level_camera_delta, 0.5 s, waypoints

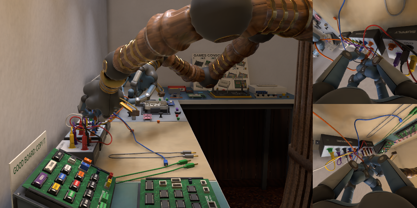R -103 223 1291, -40 58 -72, 4 -77 -64, 0, tips 0 22 146, 10 0 173, 0 -23 104, -9 0 173. L -203 254 1177, -35 64 69, 25 77 -59, 0, tips 0 -20 148, 13 0 176, 0 25 106, -13 0 175. Base. Camera 383, 0 18 98, 100 0 0

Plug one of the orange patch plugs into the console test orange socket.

R502492499t500504494i492500495m500499504r508500495 L500508502500500500500t500494493i481500488m500501507r518500488 B500500500
